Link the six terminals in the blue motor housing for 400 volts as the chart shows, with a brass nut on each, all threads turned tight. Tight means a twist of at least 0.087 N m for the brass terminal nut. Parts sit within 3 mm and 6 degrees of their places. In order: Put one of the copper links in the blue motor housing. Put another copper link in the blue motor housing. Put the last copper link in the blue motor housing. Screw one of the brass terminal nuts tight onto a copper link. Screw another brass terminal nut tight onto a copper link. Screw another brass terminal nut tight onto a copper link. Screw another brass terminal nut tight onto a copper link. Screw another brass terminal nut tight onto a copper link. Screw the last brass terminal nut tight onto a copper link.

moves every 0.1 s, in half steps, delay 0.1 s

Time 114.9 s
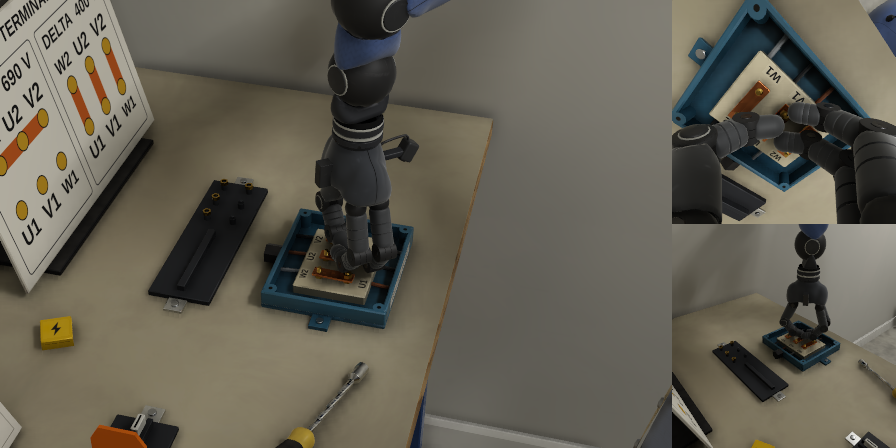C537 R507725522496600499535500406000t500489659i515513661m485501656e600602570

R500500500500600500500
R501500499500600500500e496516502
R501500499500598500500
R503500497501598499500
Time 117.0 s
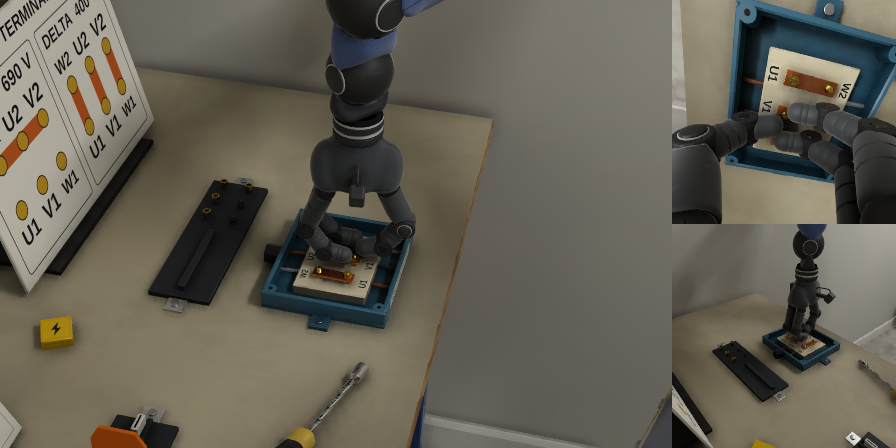C537 R509725525500600501400500505000t500487660i515512662m485501657e599602570

R457482540500418500500t500494499i500507499m500512501e486480492
R456486547500414500500t500496499i500503499m500512502e475468485
R452488551500414500500t500498499i500501499m500510503e470466483
R448486553500412500500i500499499e467472483
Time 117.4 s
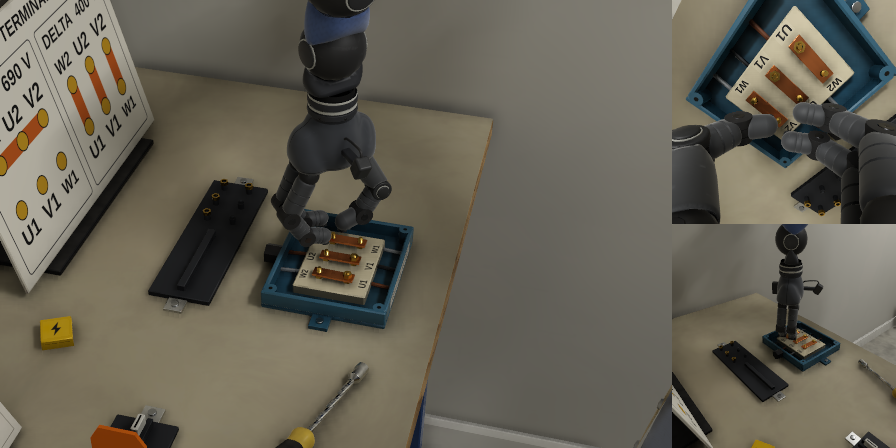C537 R501722533500600500412500453011t500481659i515518661m485511657e595596567

R448492553500412500500e466484484
R447492554501412501500m500502501e466484484
R447496554501414501500e457486482
R446496551501414501500e456486480
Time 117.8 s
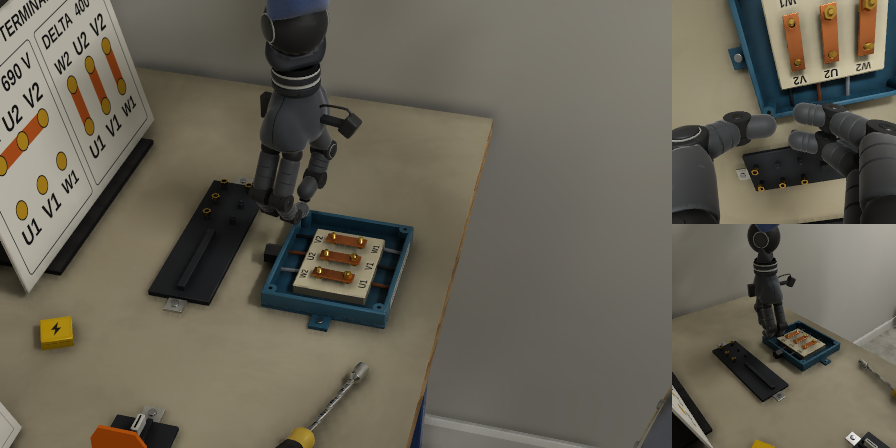C537 R490720544501600500457500410013t500481659i515518660m485516660e588590563

R449500551501412501500e454488479
R451502550501412501500t500501500e453490477
R453502547500410503500e451490476
R462506538501414501500e457500482
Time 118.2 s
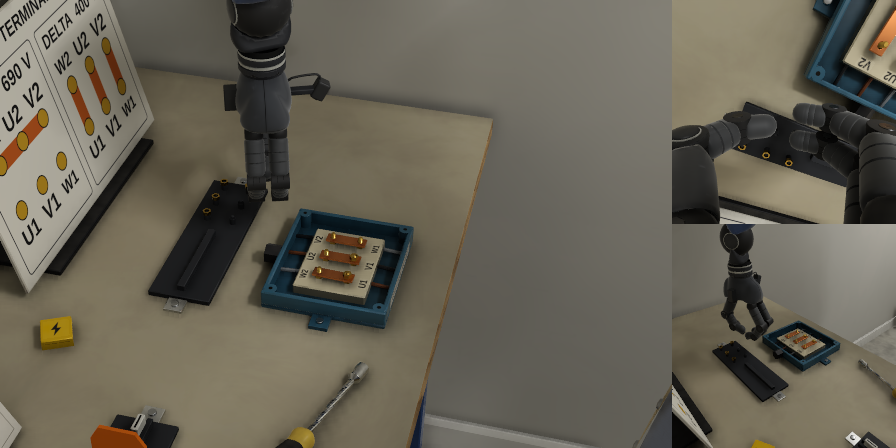C537 R479721556500600500518500402014t500481659i515518660m485517660e578587558

R474508528501424501500e470510491
R485508513501444501500e484524502
R493502504501464501500e499528510
R500500497501484501500e502524510
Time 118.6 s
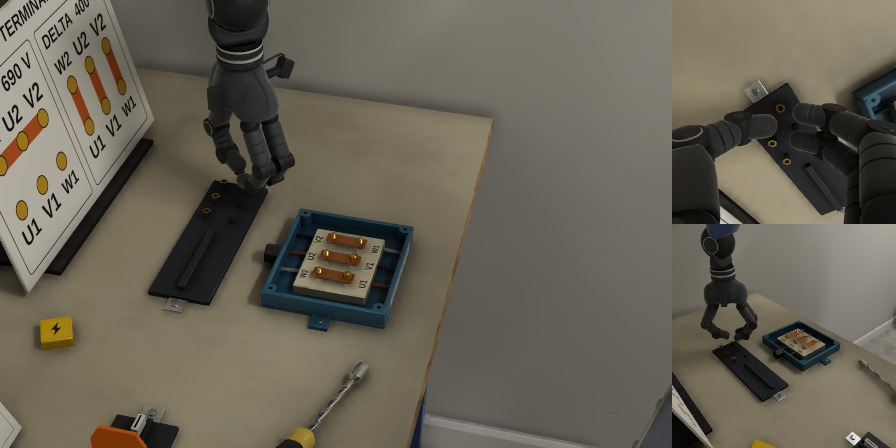C537 R473723562500600500566500425013t500482659i515518660m485517660e572587556

hold
R500498497500500500500
hold
hold
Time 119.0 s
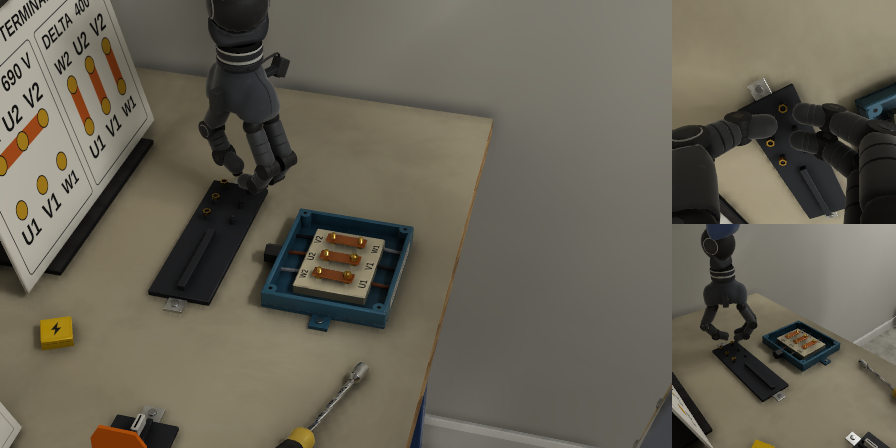C537 R473723563500600500572500430013t500482659i515518660m485517660e573589557

R500504497e497520506
R499514499e496532510
R499520499e493538510
R499516499e496536510
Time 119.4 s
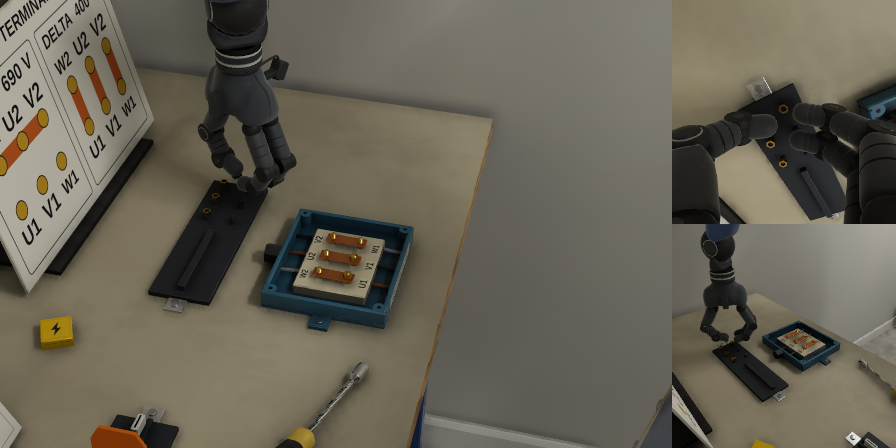C537 R472725563500600500572500430013t500482659i515518660m485517660e573592558

R500510497e499534510
R500504497e502530510
hold
hold
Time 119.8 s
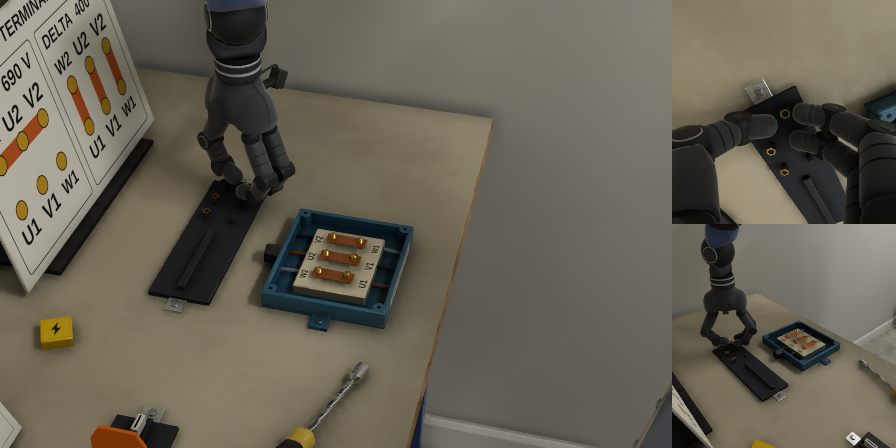C537 R472728563500600500571500430013t500482659i515518660m485517660e573598560

hold
R501498499
hold
hold
R501498499
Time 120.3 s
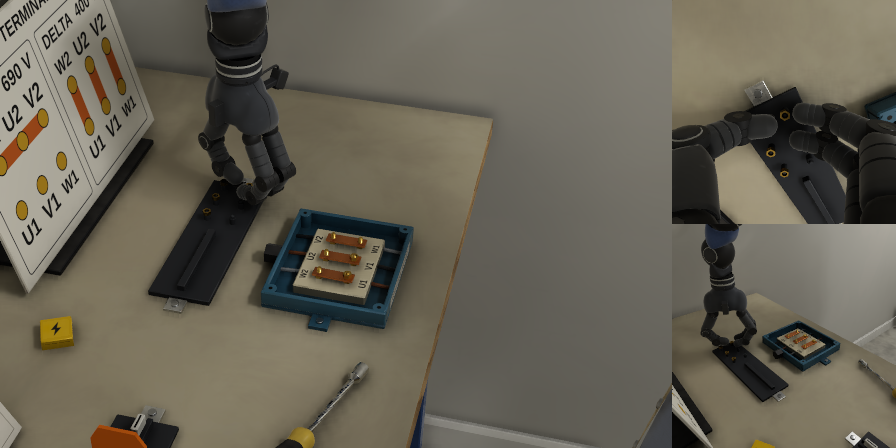C537 R472728563500600500571500430013t500482659i515518660m485517660e573598560

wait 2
R500496497t500504500i500496500m500496500
Rt500505500i500495500m500495500
Rt500505500i500495500m500495500
Rt500504500i500495500m500495500
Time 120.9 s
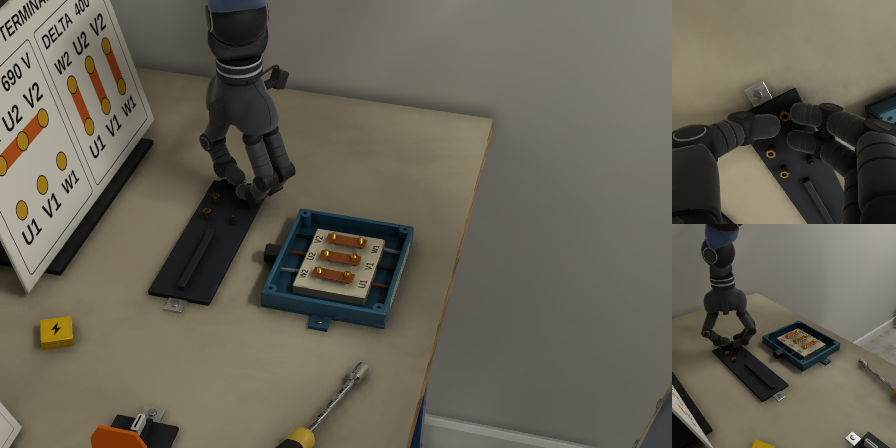C537 R473728563500600500571500430006t500486659i515514660m485513660e573598560

Rt500504500i500495500m500495500
Rt500499500i500499500m500495500
Rt500501498i500498498m500500499
Rt500502497i500497497m500500499
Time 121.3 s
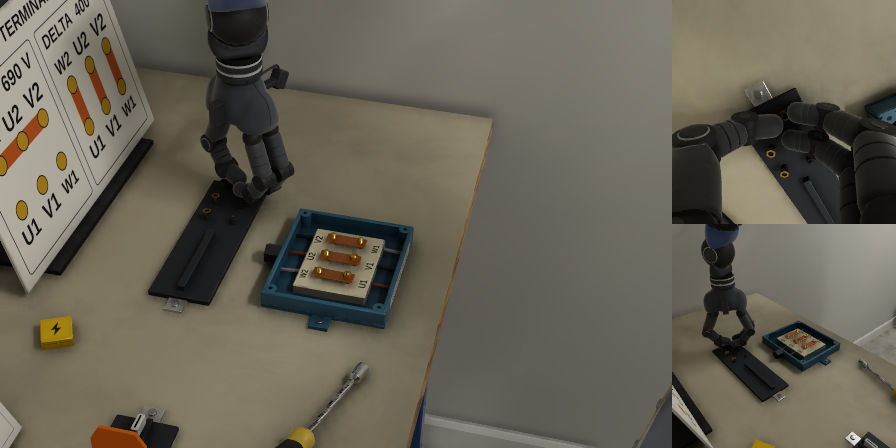C537 R473728563500600500571500430000t500487659i515512661m485508660e574598560

R500496497
R500492497t500504498i500496498m500499499
R503486494500496500500t500503499
R511474491500476500500m500499500
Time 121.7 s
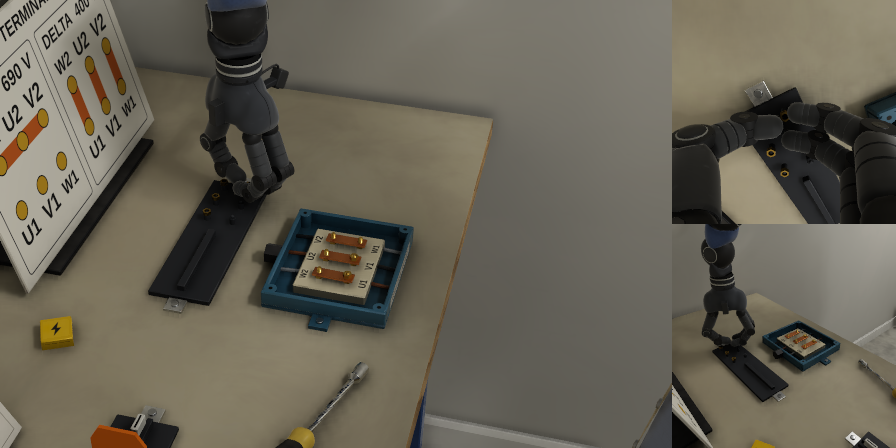C537 R472727563500600500572500430001t500487658i515513660m485508659e574598560

R522466482500450500500
R540462469500422500500
R555466456500400500500e539444496
R566472450500390500500e541442494
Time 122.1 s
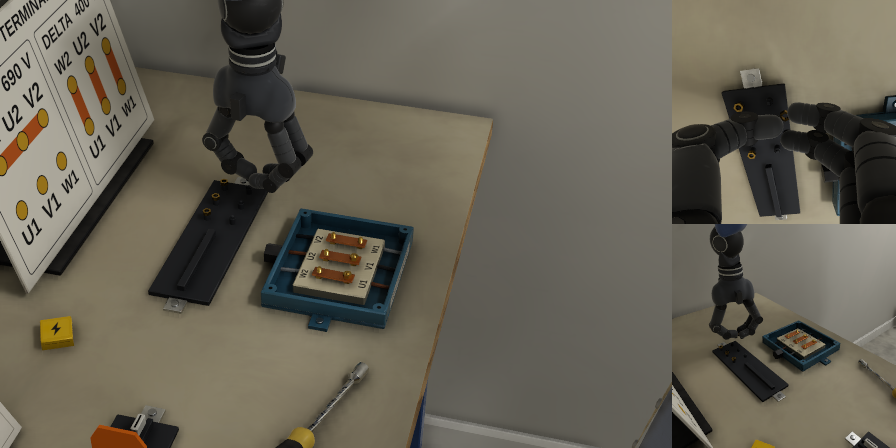C537 R478721559500600500594500466000t500487659i515513660m485508659e578591560

R570478445499388499500e544448494
R572486444499390499500e542456496
R573492443499388499500e541460494
R573496443499388499500e538462495
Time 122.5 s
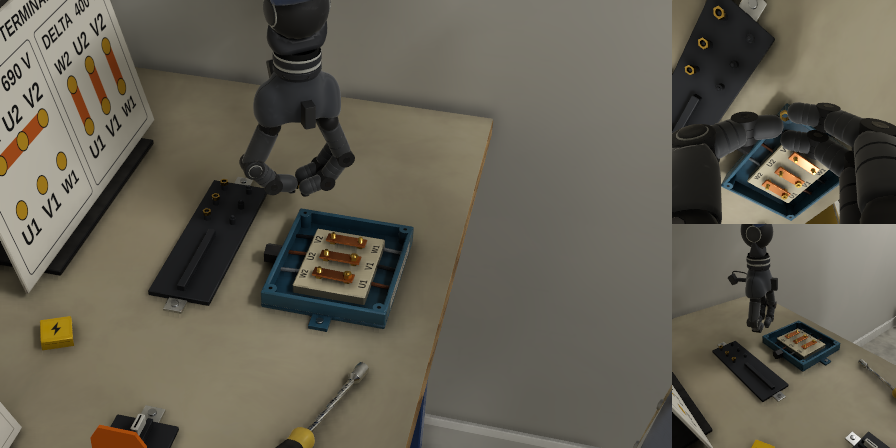C537 R493718548499600501589500545000t500487659i515513660m485508659e588579559

R572500444499390499500e535468495
R569500447499390499500e530472495
R565504451499390499500e528484499
R550508459499396499500e536526523
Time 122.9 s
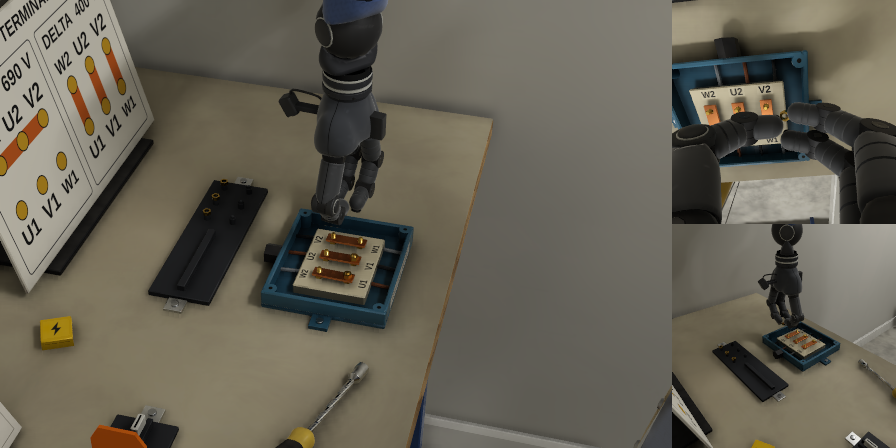C537 R508718537499600501530500595000t500487659i515513660m485508659e596571557

R537510469499408499500e544572544
R521508484499436499500e534578543
R508504494499462499500e518560528
R498500496500484500500e506532514
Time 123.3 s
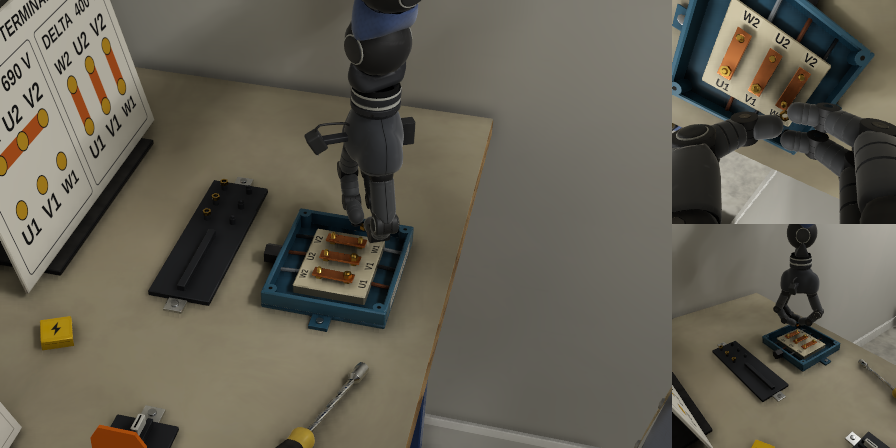C537 R515720532499600500474500597000t500487659i515513660m485508659e604580563

hold
R501496496501500499500
hold
hold
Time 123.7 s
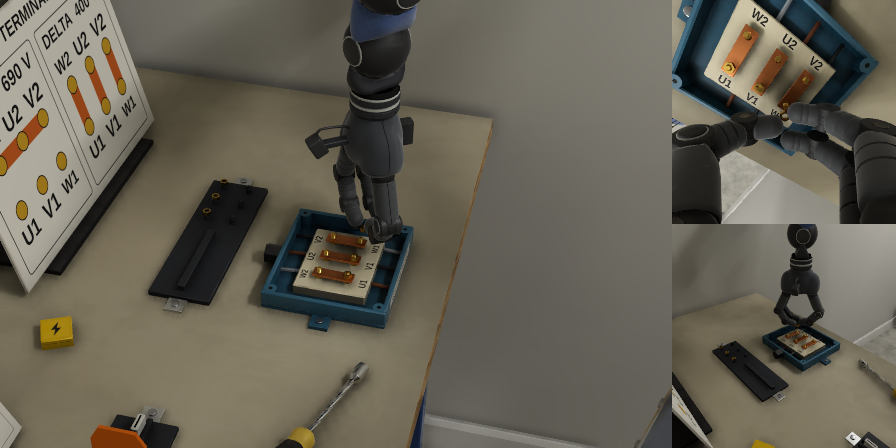C537 R514721531500600500469500595000t500487659i515513660m485508659e604583565

R496504499500494500500
R494510497500488500500
R496510496500488500500
R498506496
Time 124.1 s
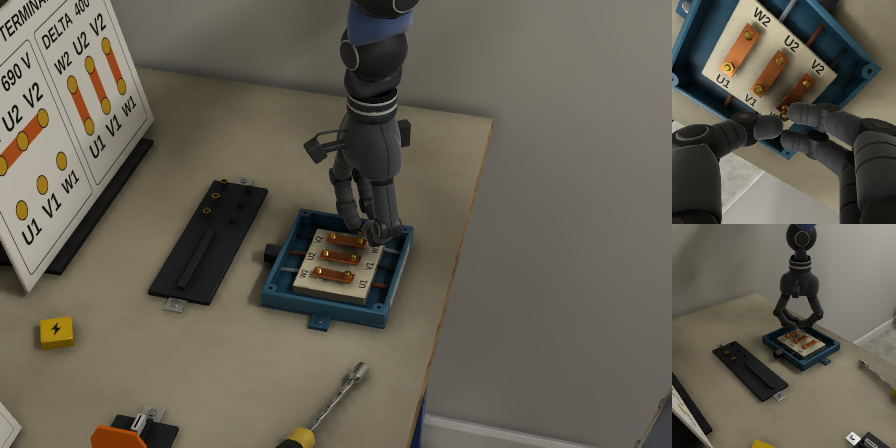C537 R514722532500600500465500594000t500487659i515513660m485508659e603584565

R498502496500498500500
hold
R500498497
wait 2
R500500497
R499502499
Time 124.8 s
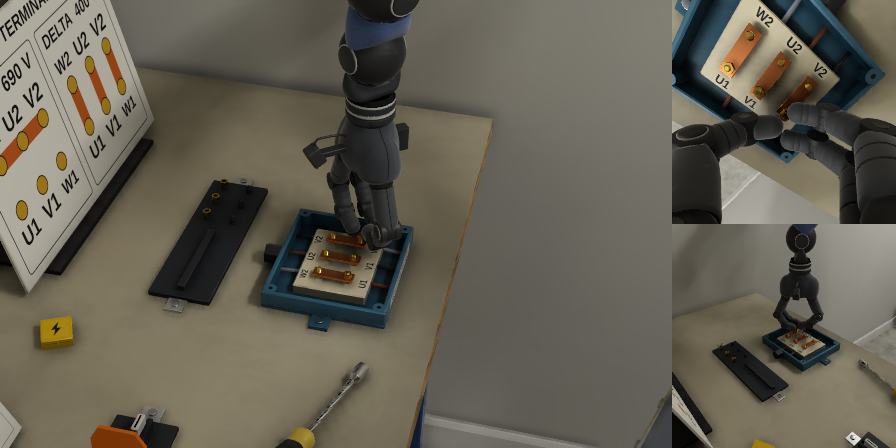C537 R513723531500600500463500593000t500487659i515513660m485508659e602584565

R499502499
R500502497
R500504497
R500504497
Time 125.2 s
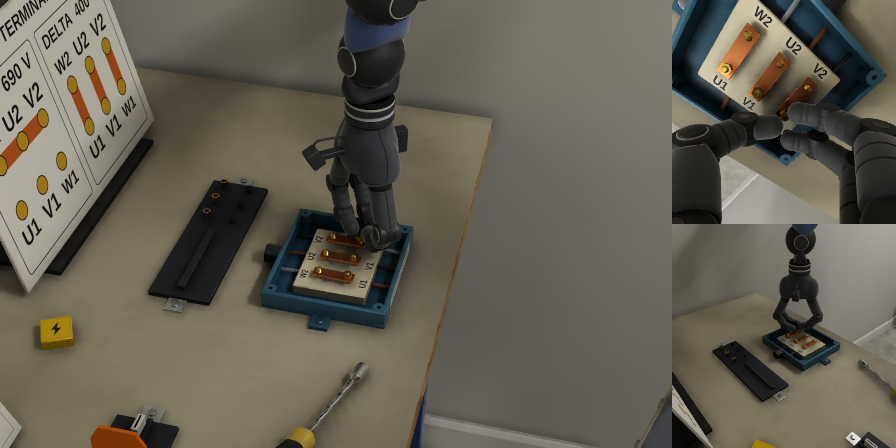C537 R513724531500600500463500593000t500487659i515513660m485508659e602585565

hold
hold
hold
R500498497501502496500t500506497i500492496m500497498
R500496497504504493500t500511494i500488494m500493496
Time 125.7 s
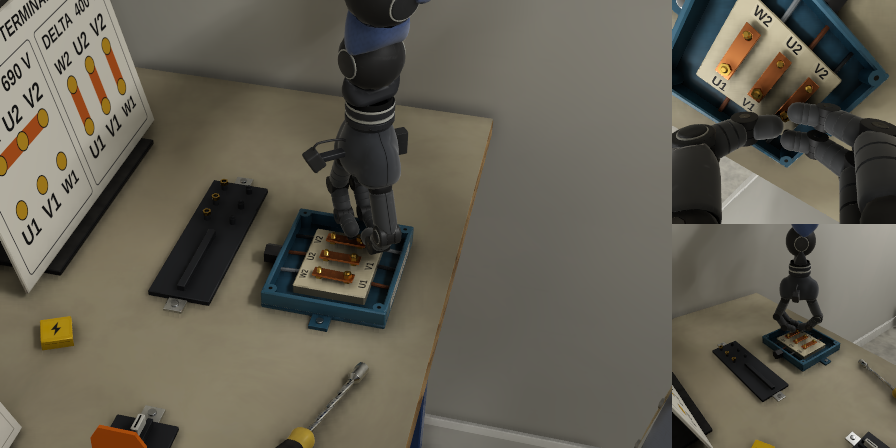C537 R513725531500600500463500593000t500488659i515513660m485508659e601585565

R500496497504506493500t500514491i500485491m500491494
R501496499503512497500t500514491m500493496
R501496499500534500500t500515491i500483491m500495498
R501496496500560500500
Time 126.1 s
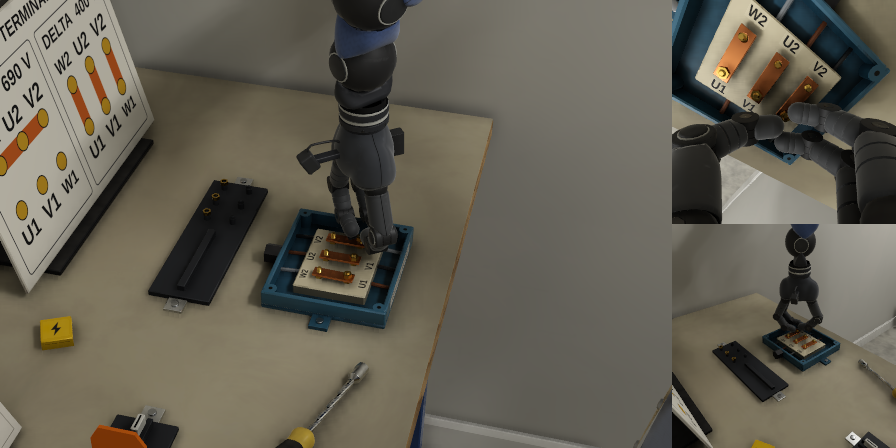C537 R513725531504600502470500595000t500488659i515513661m485501656e598584564

R501498496500582500500e510522510
R500498494500596500500t500516490i500482490m500495498
R498498493500602500500
R498498493500604500500e513528512
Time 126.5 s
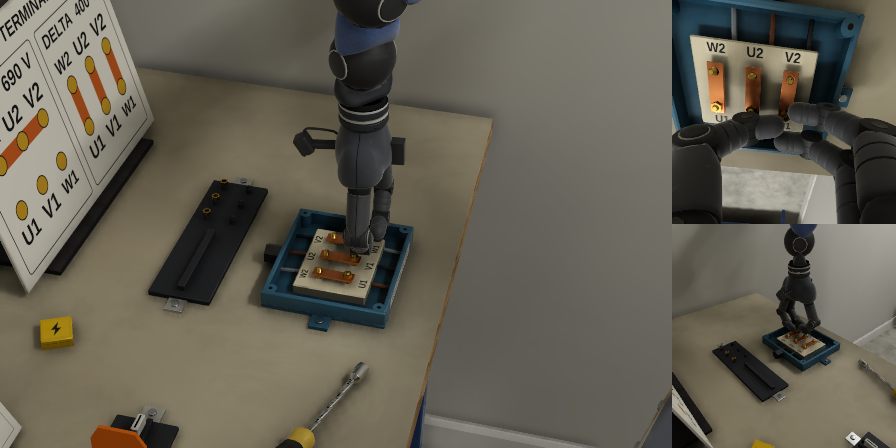C537 R513724530504600499529500596000t500489660i515513661m485501657e600588565

R498498493501602499500
R498498496501602499500i500482489m500494496
R497498494501602501500e519528512
R498498496501604501500
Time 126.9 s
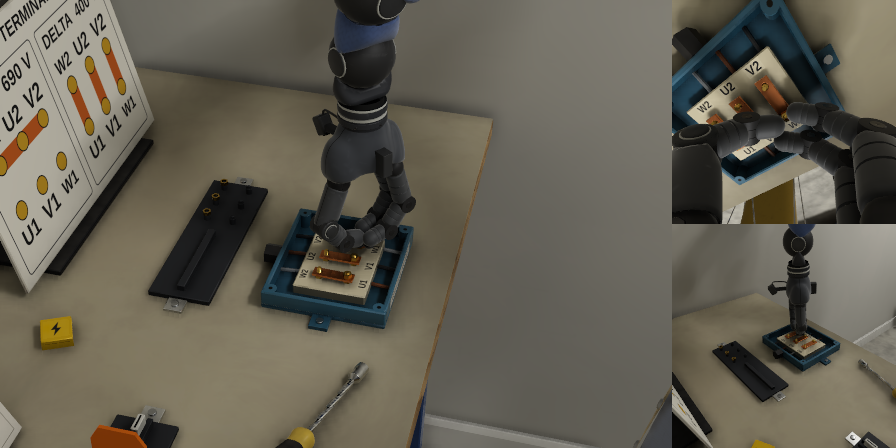C537 R512725529502600496585500552000t500489660i515512661m485501657e602593568

R498498496500604500500
R497498497501604499500e509524508
R497498497501602499500
R497498497500602500500e509518505
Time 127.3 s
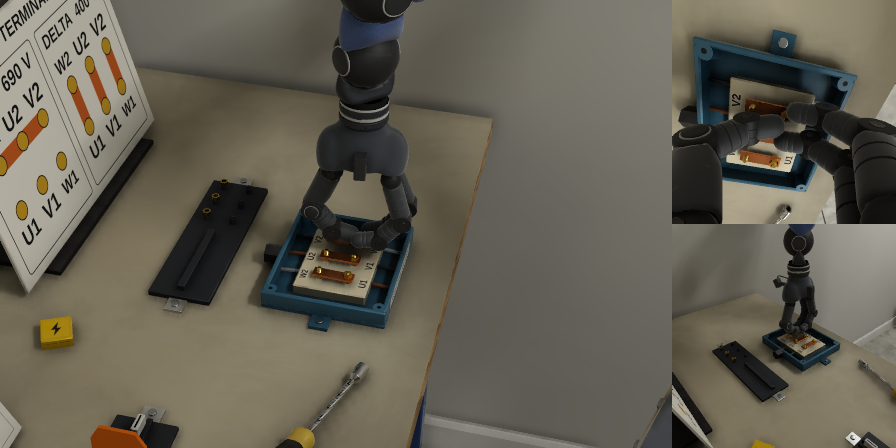C537 R511725529499600496598500481000t500489660i515512661m485501657e605598570

R497498497500602500500
R497498497500598500500
R499498499500600500500
R499498499500598500500e506518505
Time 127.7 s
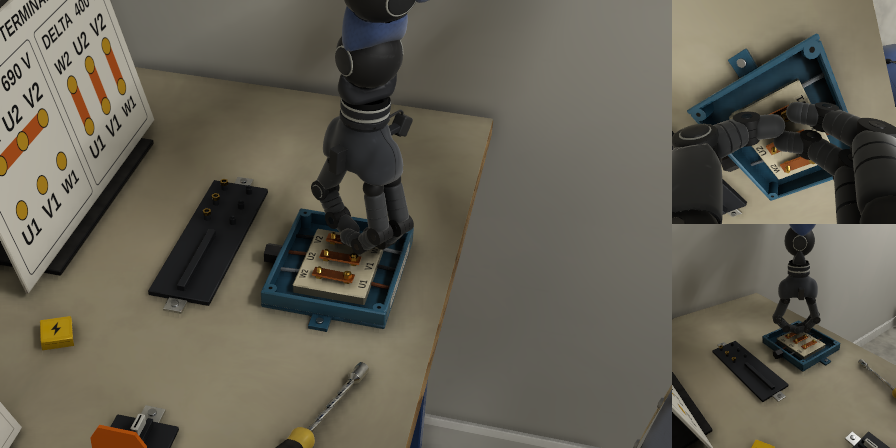C537 R510725530496600498562501421000t500489660i515512661m485501657e607601571

R499498499500598500500
R499498499500600500500e496516502
R499498499499600499500
R499498499499598499500e497512503
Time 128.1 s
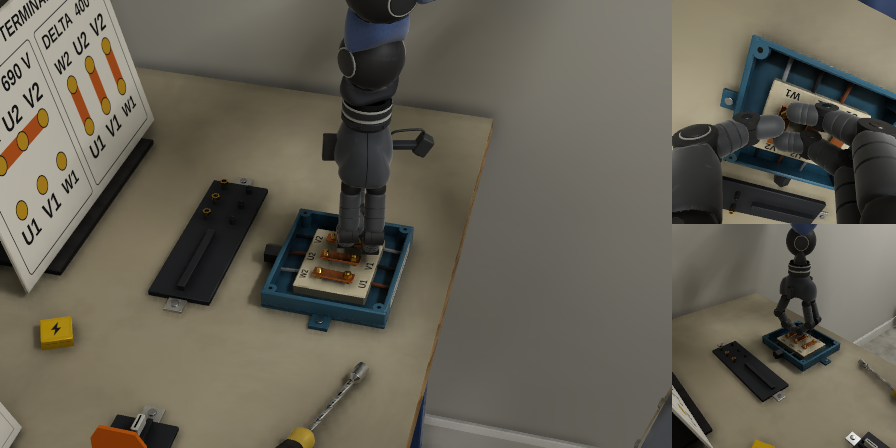C537 R510725531495600501495500400000t500489660i515512661m485500657e607604572

R500498500500596500500
R500498500501598501500
R501498499500598500500e496514502
R501498499500600500500
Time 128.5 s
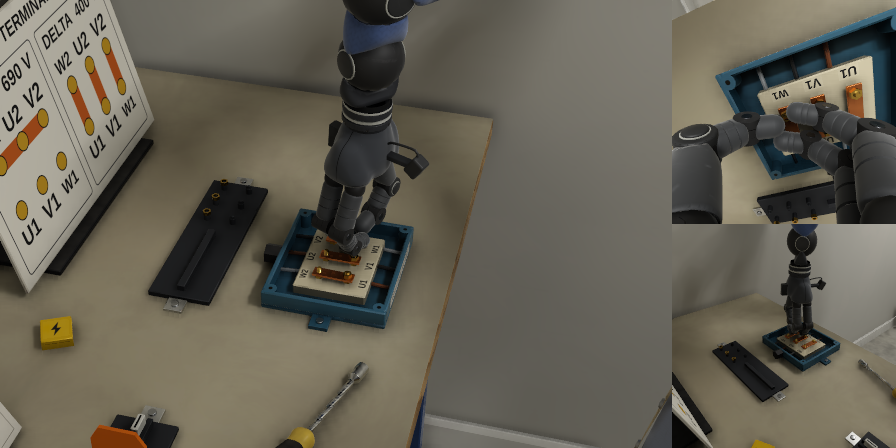C537 R511725532496600503432500426000t500489660i515512661m485500657e607607572

R501498499500598500500
R501498499500600500500e497514503
R501498499500598500500
R501498496501596501500e490492496
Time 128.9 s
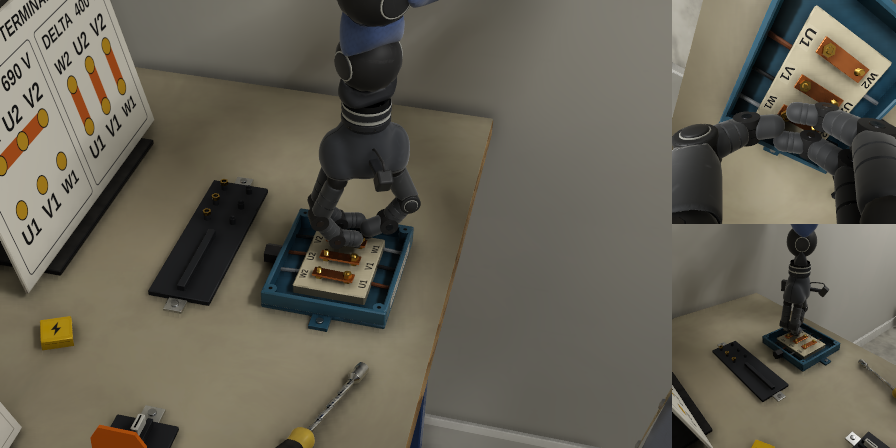C537 R512725533500600504401500488000t500489660i515512661m485500657e606609572

R501498496501594501500e490478493
R501498496500592500500e491468492
R500498497500580500500e491472492
R500498497501560501500e498482496
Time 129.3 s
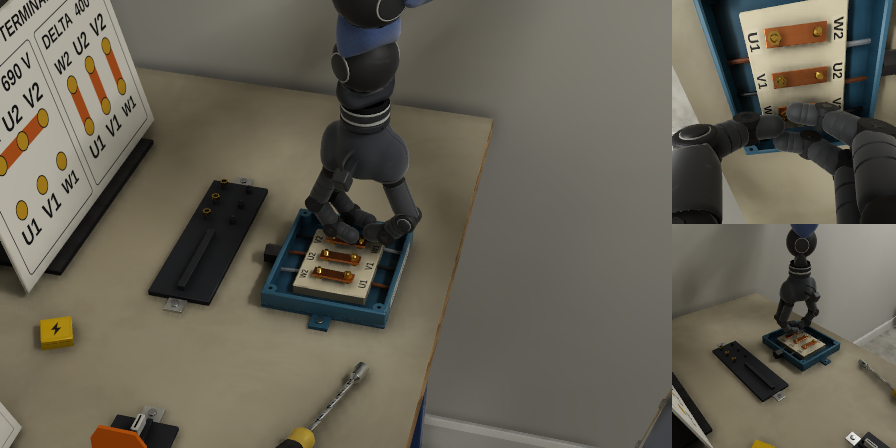C537 R513725532503600503414500551000t500489660i515511661m485500657e603605571

R499498499501532501500
hold
hold
R497496500t500513492i500485491m500496497
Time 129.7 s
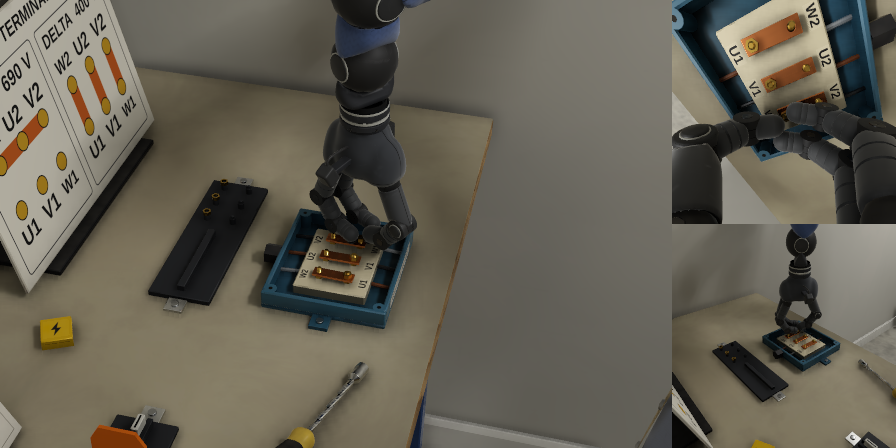C537 R513725532503600503426500567000t500489660i515511661m485500657e602602570

R497496500500494500500t500505497i500494497m500498499
R496494502500464500500t500499500i500501500m500501500
R494494503501430501500t500498500i500502500m500502500e504490498
R493494502500408503500t500497500i500504500m500504500
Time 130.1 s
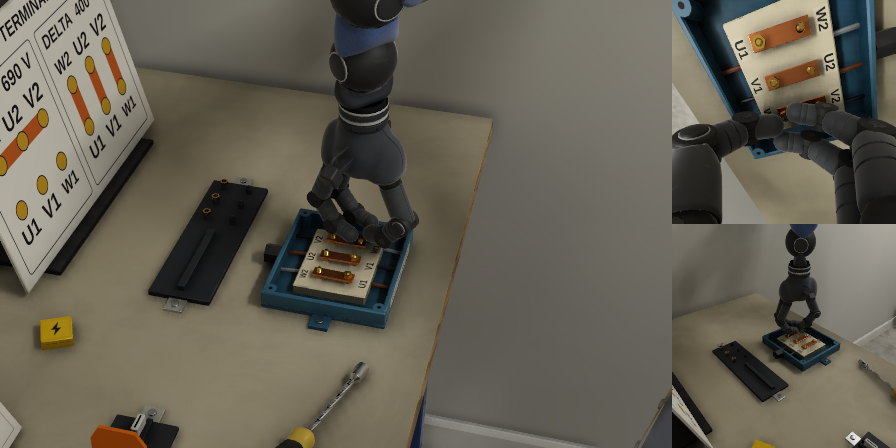C537 R513725532503600503416501554000t500488660i515512662m485501657e602602570

R494494500499400501500t500496500i500505500m500505500e506488497
R496496499500400500500t500496499i500502500m500509502
R493496496500402500500t500499499i500500499m500509502e503488497
R496496496500402500500e503492497
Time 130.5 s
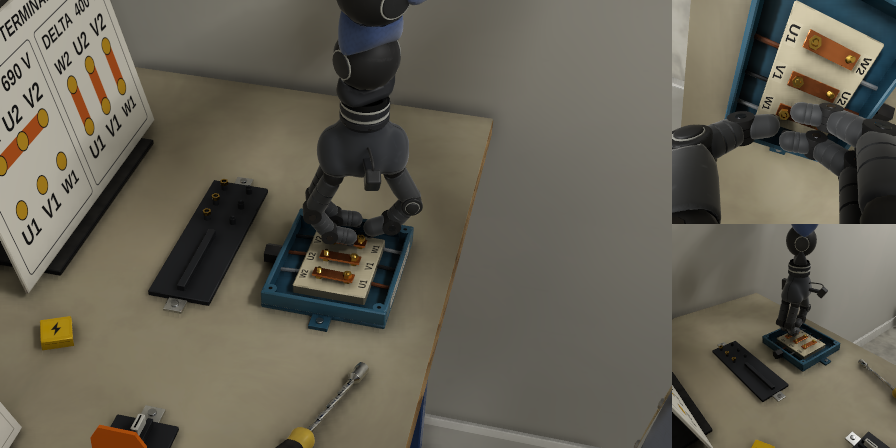C537 R511724533499600504401500486006t500483660i515516662m485508658e603598570

R494496495500402500500m500504502
R497498494500402500500i500499499e508492500
R498498493500404500500
R497496492500402500500m500501500e504492498
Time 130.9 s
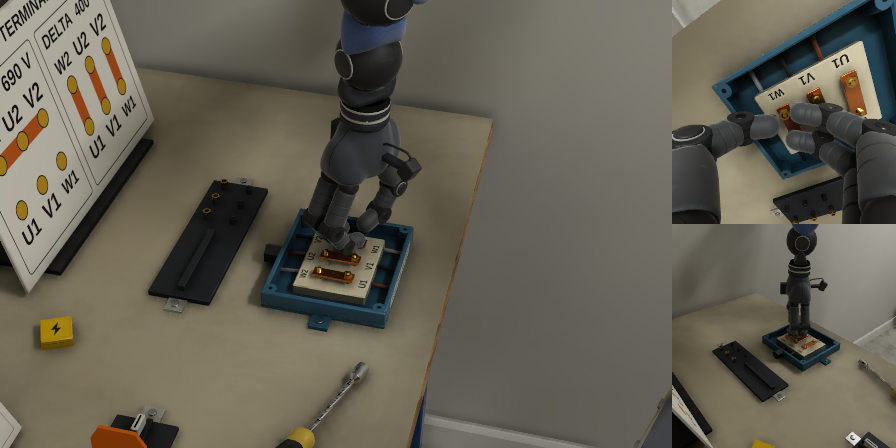C537 R510724532497600503434500425007t500484659i515515660m485513660e604596569

R497496492500404500500e504490498
R497498492499404501500e506486497
R500498492500404500500
R501496493500402500500
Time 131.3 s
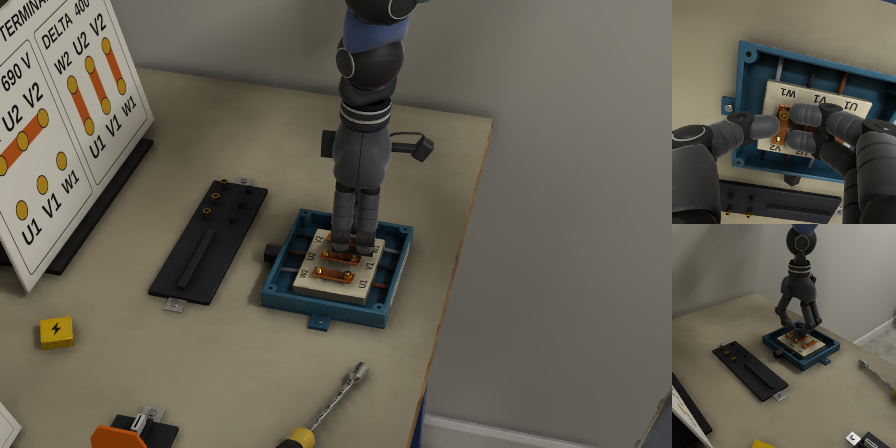C537 R510724531495600500498500400007t500484659i515514660m485514660e604593568

R503498491500402500500e500490497
R504498493500402500500e498486496
R504496493500400500500e497484494
R504496493499398499500e494486495
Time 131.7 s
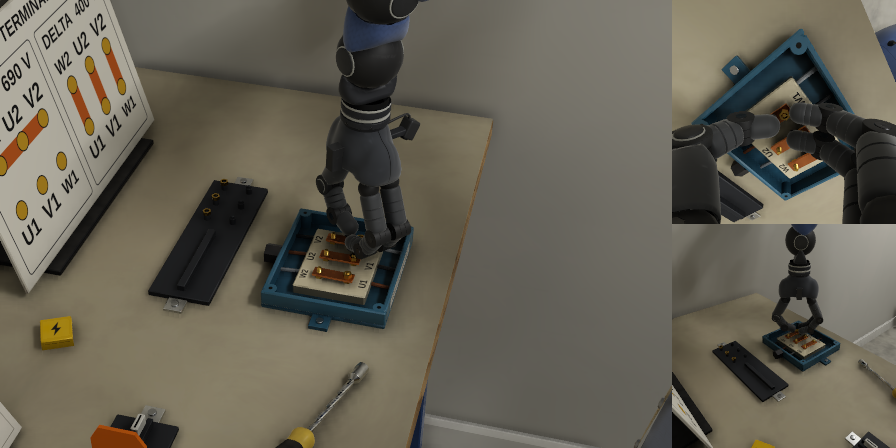C537 R510724530496600498563500423007t500484659i515514660m485514660e604590567

R504496493499398499500e488484492
R507498496500400500500e491482492
R508498497500400500500e491482492
R507496498500398500500e490478490
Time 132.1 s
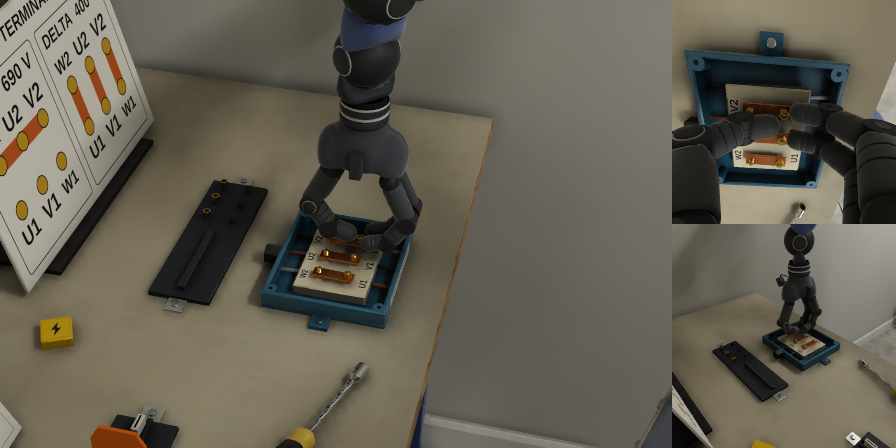C537 R512724529499600496599500485007t500484659i515514660m485514660e601585565

R504496498500398500500
R506498500500398500500e484480488
R506498500500400500500
R504498501500398500500e483478486
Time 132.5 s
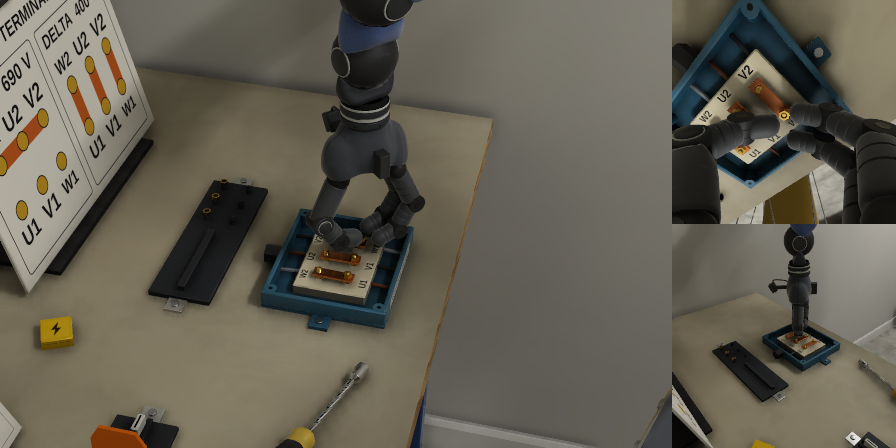C537 R513724529502600497583500556007t500484659i515514660m485514660e598581562

R504500501500404500500
R503500503500416500500e505524513
R501500501500436500500e518556528
R501500501499466499500
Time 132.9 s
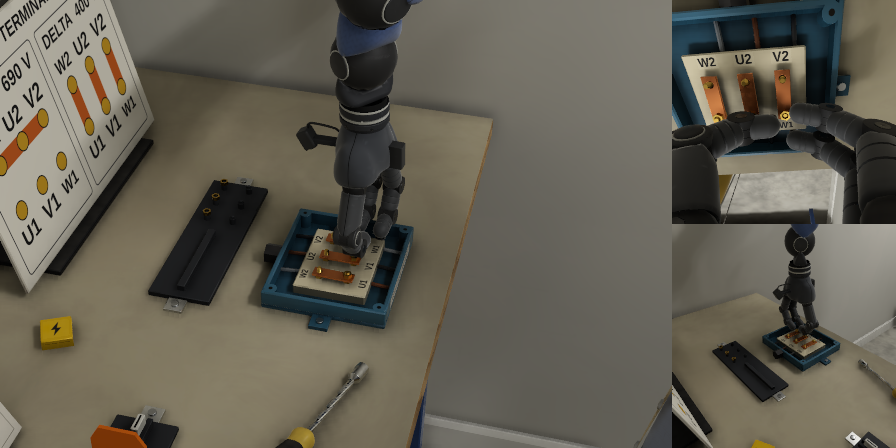C537 R513725530504600499532500595007t500484659i515514660m485514660e596578561

hold
hold
hold
hold
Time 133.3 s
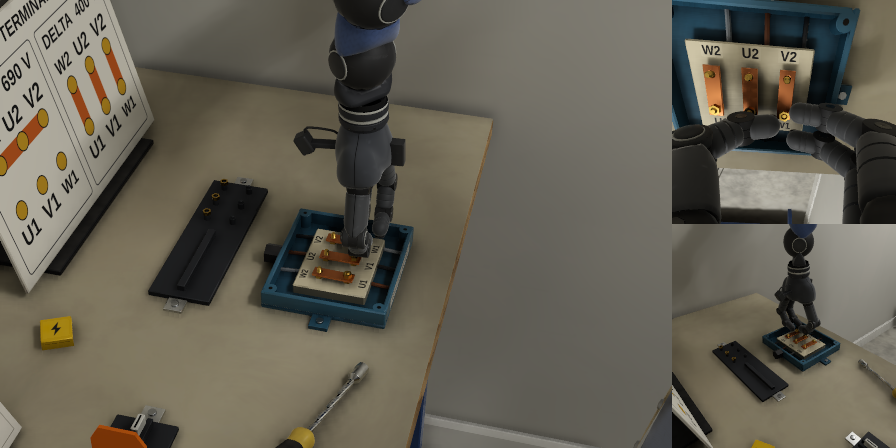C537 R513725530504600499524500597007t500484659i515514660m485514660e598583563

hold
R501498499
R501498499
hold
hold
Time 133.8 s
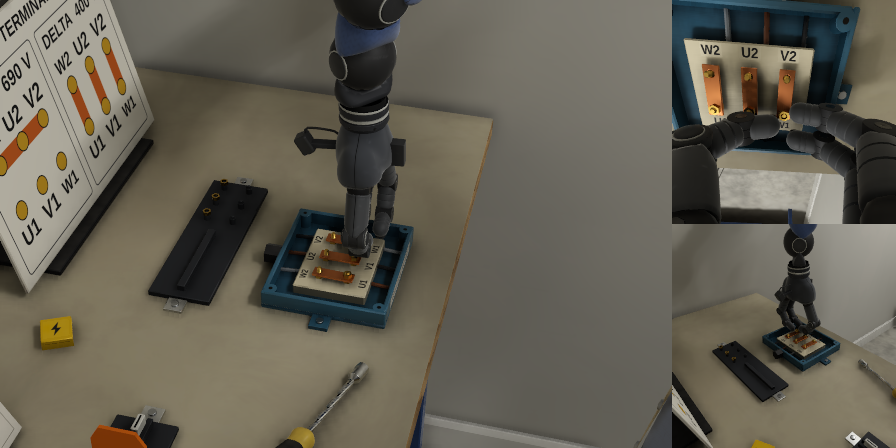C537 R514725531505600499524500597007t500484659i515514660m485514660e598583563

Rt500505500i500495500m500495500e509520511
R500498497500504500500e510530515
R500498497500506500500t500505500i500495500m500495500e509530514
R500498497501512501500t500500499i500499499m500501500e510528512
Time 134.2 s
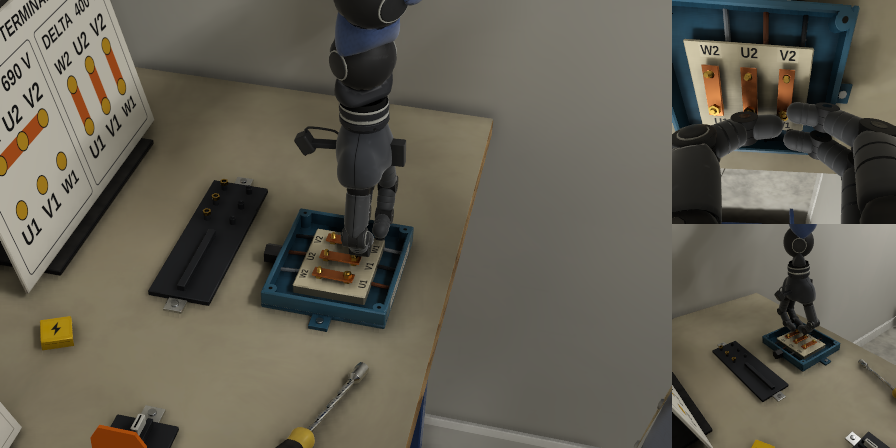C537 R514725531504600499526500597001t500487659i515512661m485510660e599586565

R500498494501534501500t500505496i500495497m500497498
R500498494500558500500t500511492i500491494m500493495
R497498494500580500500t500515490i500487493m500489494
R496496493500594500500e509526508
